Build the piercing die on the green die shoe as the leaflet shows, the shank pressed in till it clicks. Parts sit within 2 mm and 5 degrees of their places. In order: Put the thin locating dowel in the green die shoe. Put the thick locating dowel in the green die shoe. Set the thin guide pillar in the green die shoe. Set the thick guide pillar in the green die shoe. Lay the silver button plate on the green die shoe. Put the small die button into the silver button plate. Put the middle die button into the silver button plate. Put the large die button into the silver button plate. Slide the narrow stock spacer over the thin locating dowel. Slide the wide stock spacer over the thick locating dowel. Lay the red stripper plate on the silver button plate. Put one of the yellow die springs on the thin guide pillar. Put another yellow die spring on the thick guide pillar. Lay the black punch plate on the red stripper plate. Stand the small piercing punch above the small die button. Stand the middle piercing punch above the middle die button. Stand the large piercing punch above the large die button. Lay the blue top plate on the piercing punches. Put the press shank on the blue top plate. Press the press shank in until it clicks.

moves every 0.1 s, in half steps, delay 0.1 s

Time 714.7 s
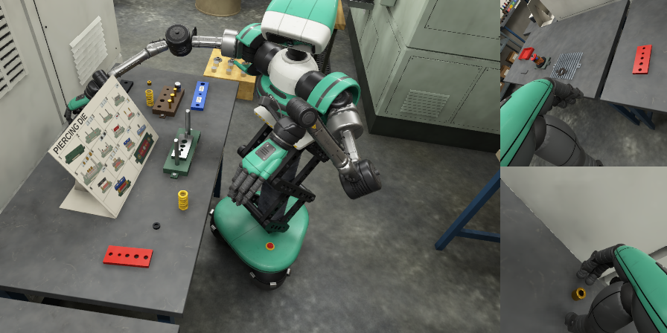C544 R356742534495600499401495486045t515516624i524577626m506576625r490541566l479539559e449668583 L520665397500600500577500563096t515512623i521394624m504394625r487393622l472396602e599676420

Rt500504500i500494500m500495500
Rt500504500i500494500m500495500
Rt500504500i500494500m500495500
Rt500504500i500494500m500495500
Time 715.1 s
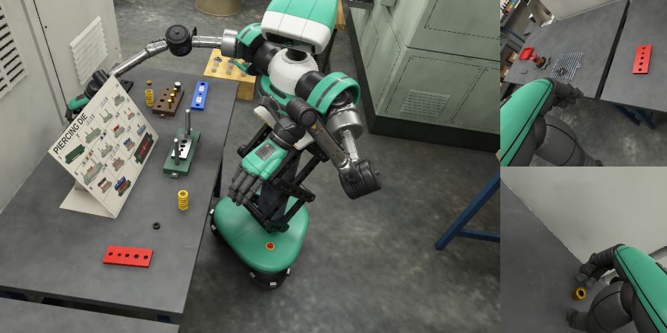C544 R356742534495600499401495486034t515520624i524570626m506570625r490541566l479539559e449668583 L520665397500600500577500563096t515512623i521394624m504394625r487393622l472396602e599676420

Rt500505500i500493500m500495500
Rt500505500i500493500m500495500
Rt500505500i500493500m500495500
Rt500505500i500493500m500494500
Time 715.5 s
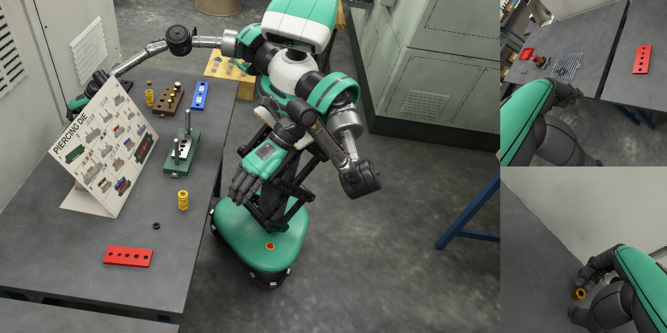C544 R356742534495600499401495486022t515526625i524562626m506564626r490541566l479539559e449668583 L520665397500600500577500563096t515512623i521394624m504394625r487393622l472396602e599676420

Rt500505500i500493500m500494500
Rt500505500i500493500m500494500
Rt500505500i500494499m500494500
Rt500503499i499496499m500498499
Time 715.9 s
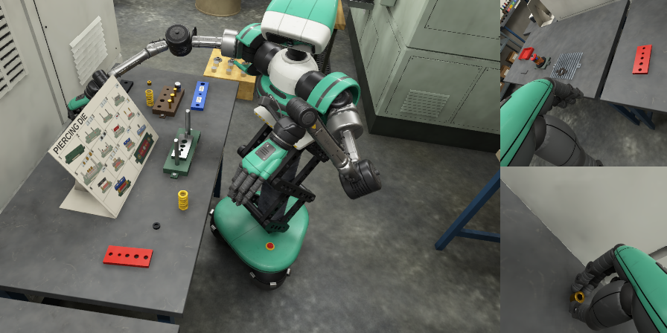C544 R356742534495600499401495486010t515530625i524555627m506557626r490541566l479539559e449668583 L520665397500600500577500563096t515512623i521394624m504394625r487393622l472396602e599676420

Rt500509497i498496497m500497497r500500499l500501499
Rt501515495i498495497m500495496r500500497l500500497
Rt501512497i499496498m500496498l501500497
Rt501510497m500495498r500500497l501500497
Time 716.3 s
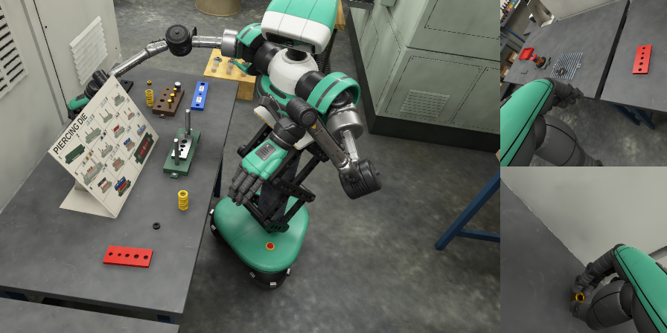C544 R356742534495600499401495486007t515532624i524552625m506557625r490541565l479539558e449668583 L520665397500600500577500563096t515512623i521394624m504394625r487393622l472396602e599676420

Rr500500497l501501497
R500496500m499493497
R500480500r500500497l500500498
R502460502r500500497l500500498e501474512
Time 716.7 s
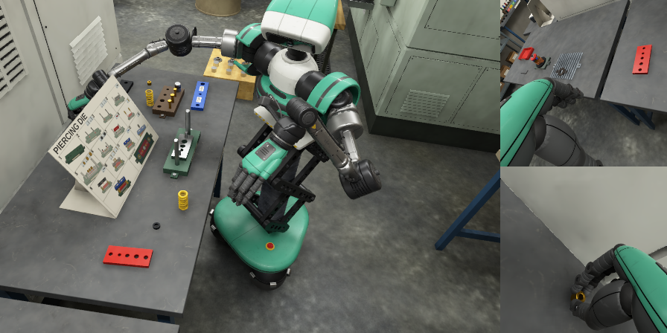C544 R356742534495600499401495486007t515533624i524552625m506557626r490541561l479540555e449668583 L520665397500600500577500563096t515512623i521394624m504394625r487393622l472396602e599676420

R502442502
R502432500
R504428500m500494497r499501498l500501499
R510430503
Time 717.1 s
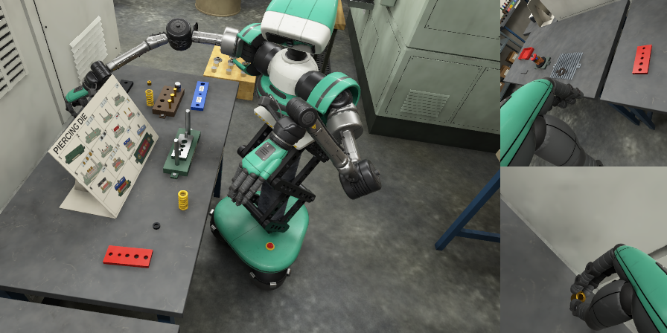C544 R356731534495600499401495486007t516533624i524552625m506557626r491541558l479540553e449662587 L520665397500600500577500563096t515512623i521394624m504394625r487393622l472396602e599676420

R521436509
R535442512500502500500r500501499l500501499
R548454516
R558468517500502500500t500511497i498495499m500493497r500502499
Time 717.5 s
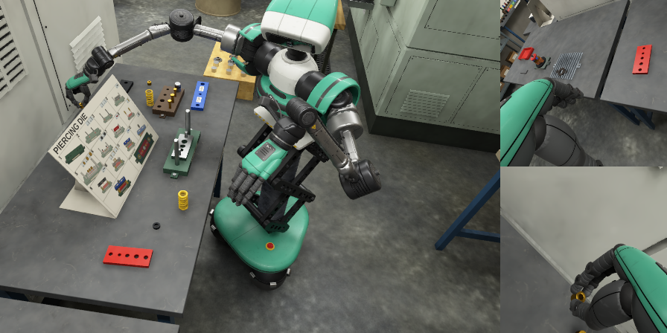C544 R360717536495600499401495487007t516533624i524552625m506557625r490541557l478541552e451656594 L520665397500600500577500563096t515512623i521394624m504394625r487393622l472396602e599676420

R564480520500504500500t500513496i498495498m500492496
R566490522i498494498
R566498522500502498500
R568502520500502498500i499495498
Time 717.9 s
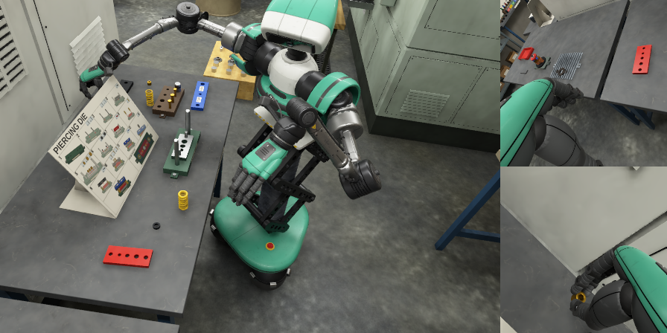C544 R373712539494600499401494489006t515533624i523551625m506557625r490543556l478542551e456655608 L520665397500600500577500563096t515512623i521394624m504394625r487393622l472396602e599676420

R568504520500504498500
R568506520
R569508516502504498500
R569510512502504498500
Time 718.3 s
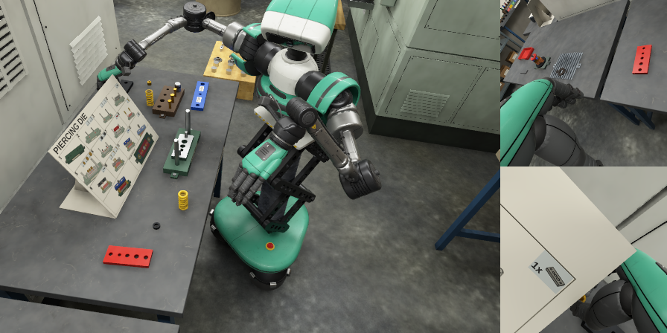C544 R388713543494600499401494491006t515533624i524551625m506557625r490543556l478542551e461658619 L520665397500600500577500563096t515512623i521394624m504394625r487393622l472396602e599676420

R569508509500504498500
R570506505500506498500
R571506499500506498500
R570504490500508500500
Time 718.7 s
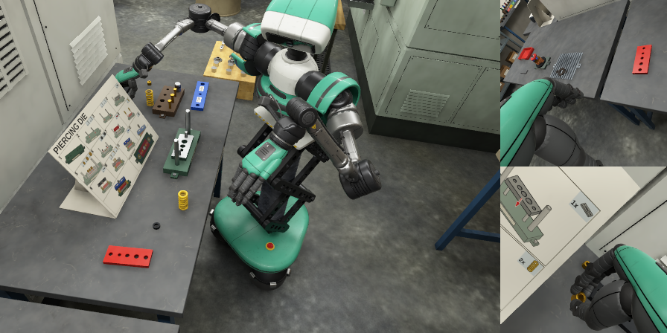C544 R403714545494600499400494495006t515533624i524551625m506557625r490543556l478542551e466662625 L520665397500600500577500563096t515512623i521394624m504394625r487393622l472396602e599676420

R568504484500508500500
R565502478502508498500e488486484
R562502469502510498500i499497499e477478471
R559500463500512498500e477474461
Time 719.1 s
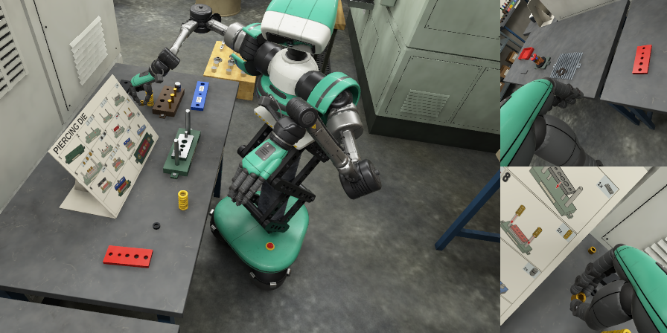C544 R418715542494600500400494501006t515533624i524551625m506557625r490543556l478542551e466662625 L520665397500600500577500563096t515512623i521394624m504394625r487393622l472396602e599676420

R555500458500512498500t500511497e472472450
R552498454500512500500t500512496
R550500452502512500500t500511497
R550502452502512498500t500513496
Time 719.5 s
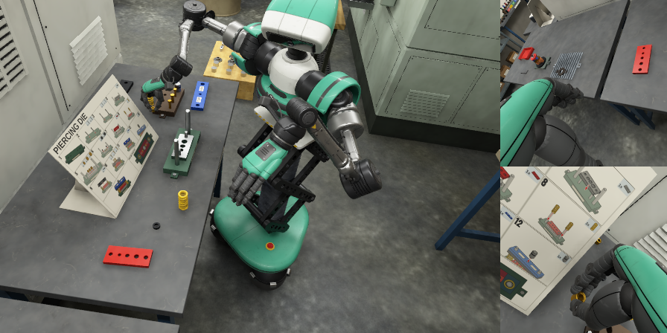C544 R430715533494600500401494510006t515533624i524552625m506557625r490543556l478542551e459656615 L521665397500600500577500563096t515512623i521394624m504394625r487393622l472396602e599676420

R550504452500512498500i499496498
R550506452500512500500
R549508450500512500500e482480415
R546514451500512500500e486486418
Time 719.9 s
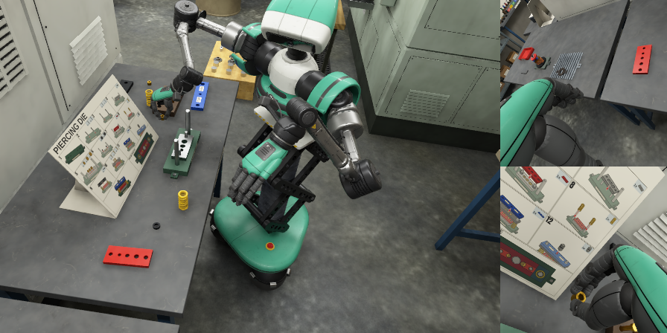C544 R440716522495600501402494519006t515533624i524551625m506557625r490543556l478542551e453651599 L520665397500600500577500563096t515512623i521394624m504394625r487393622l472396602e599676420

R546516451500512500500e490492418
R546520451500512500500e494498417
R546522453500512500500
R544528453500512498500
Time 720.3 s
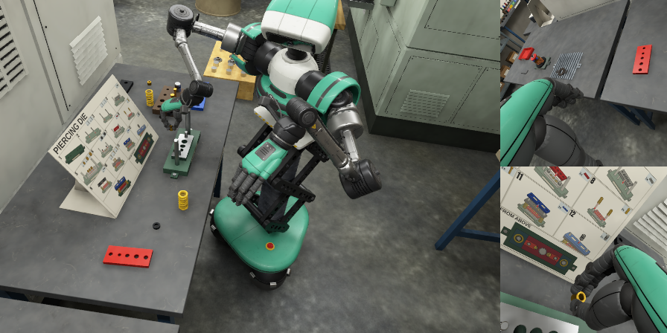C544 R450719511494600501404494528006t515533624i524551625m506557625r490543556l478542551e451649580 L520665397500600500577500563096t515512623i521394624m504394625r487393622l472396602e599676420

R542530453498510498500e512500417
R539534458498510500500e515494425
R525532473500508500500
R511530489
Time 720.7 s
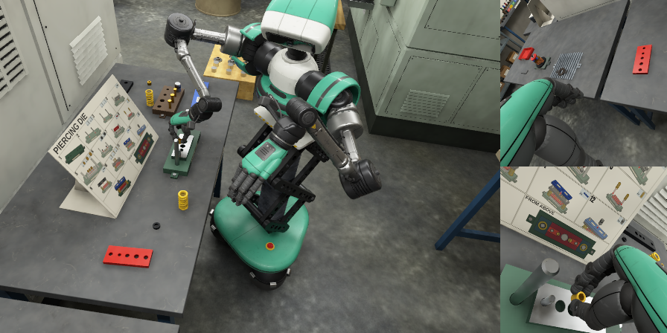C544 R459726501495600501407495536006t515533624i524551625m506557625r490543556l478542551e452649562 L520665397500600500577500563096t515512623i521394624m504394625r487393622l472396602e599676420

R504518499t500511496i499498499
Rt500509498i500499500m499493497
hold
hold
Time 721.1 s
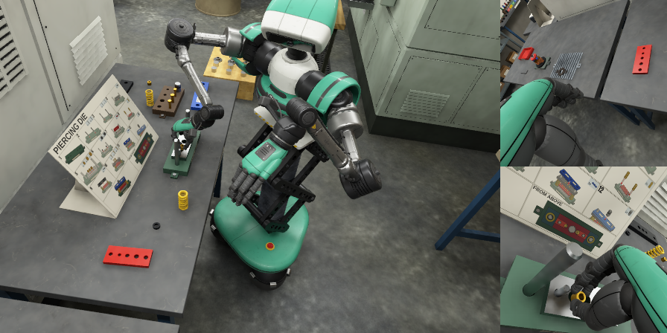C544 R461730499496600502407495537007t516533624i524552625m506557625r490543556l478542551e453651559 L520665397500600500577500563096t515512623i521394624m504394625r487393622l472396602e599676420

R494500499t499509497i499497499
R490502501502500500500
R492506501
R498506502
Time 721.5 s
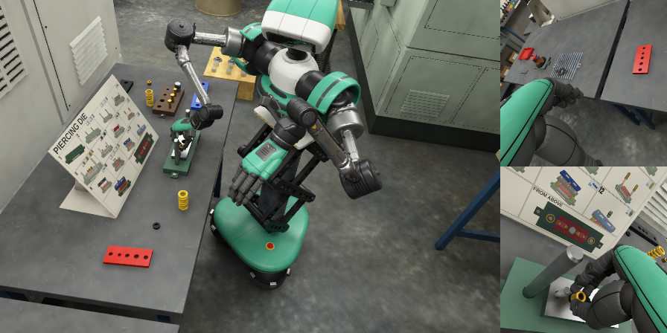C544 R460731499496600502407495537007t516533624i524553626m505557625r490543556l478542551e453651559 L521665397500600500577500563096t515512623i521394624m504394625r487393622l472396602e599676420

R502506500t499510497
R502508500m500493496
R500510500
R500508502t499511497m500492496
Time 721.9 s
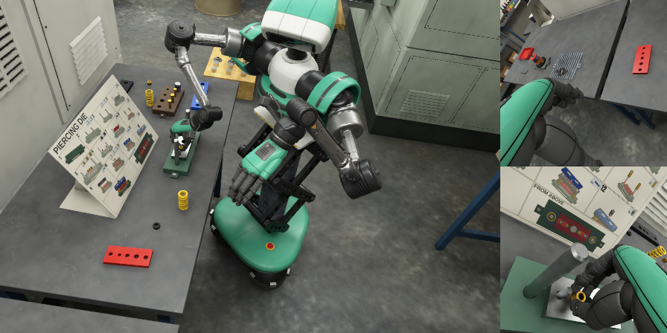C544 R460732499496600503407495537007t515533624i524553626m505557625r490543556l478542551e453652559 L521665397500600500577500563096t515512623i521394624m504394625r487393622l472396602e599676420

R500506502i499497499
Rt500513496i499496499
hold
hold
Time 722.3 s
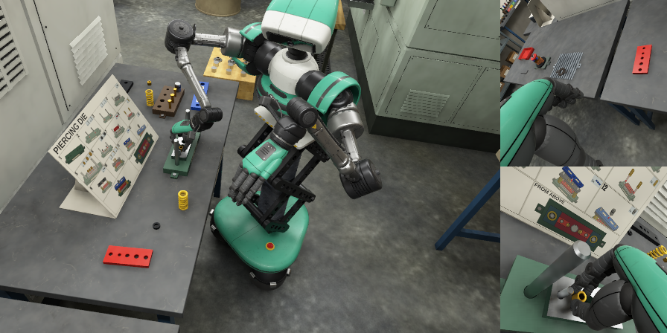C544 R460733499495600503407495537006t515533624i524552625m506556625r490543556l478542551e453653558 L521665397500600500577500563096t515512623i521394624m504394625r487393622l472396602e599676420

R500504502t500506498i499498499m500496498
R500502502t500499500i500501500m500499500
Rm500501500
R500498502t500499500i500502500m500502500
R502486500t500498500i500503500m500502500
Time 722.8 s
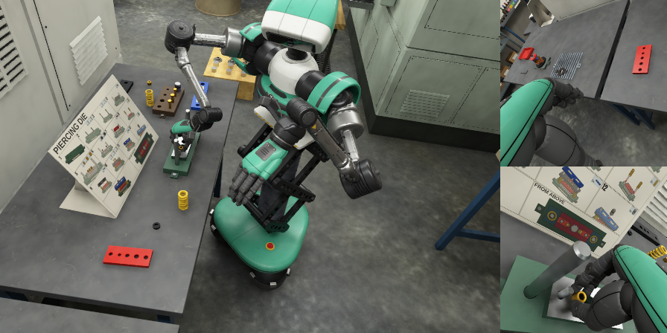C544 R460733499495600503407495537008t516531624i524553626m506557625r490543556l478542551e453653559 L521665397500600500577500563096t515512623i521394624m504394625r487393622l472396602e599676420

R504472499t500498500i500503500m500503500
R521470494497500496500t500492500i500513499m500509500r500498503l500500502
R535478490495500493500t500487500i500519499m500514500r500497504l500499503
R533494490497500494500i500517500m500513500r500498507l501498506
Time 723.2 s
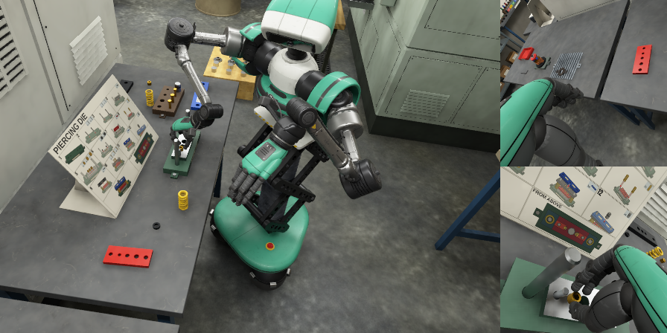C544 R461729499497600502407496537016t516528624i524557626m506561625r490543556l478542551e453651559 L520665397500600500577500563096t515512623i521394624m504394625r487393622l472396602e599676420

R523506491499500496500t499495500l501498505
R511506495r500499503l500500503
R504502499m501501500r500500502l500500502
Rr500500502l500500502
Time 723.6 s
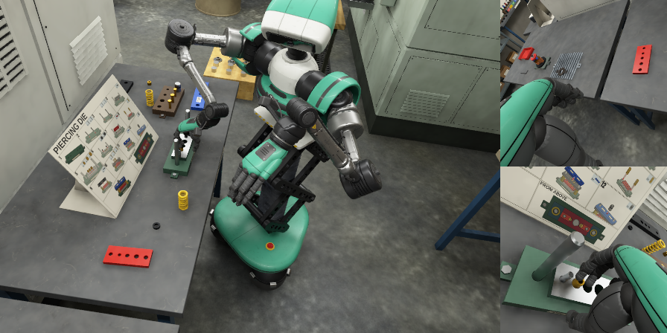C544 R467729497500600500407500537041t515518624i524574625m506574625r490540563l479539557e453651557 L520665397500600500577500563096t515512623i521394624m504394625r487393622l472396602e599676420

Rr500500502
Rr500500502
R498500504
R495502505
R498508504
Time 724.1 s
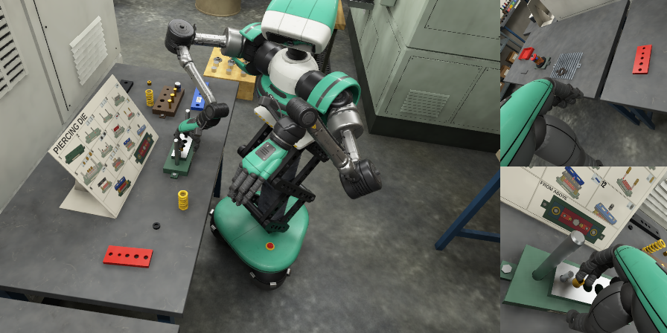C544 R467729497500600500407500537040t515519624i524574626m507574625r490540566l478539559e453651557 L521665397500600500577500563096t515512623i521394624m504394625r487393622l472396602e599676420

R500516502
R502518502
R501522504
R503526504i499501500
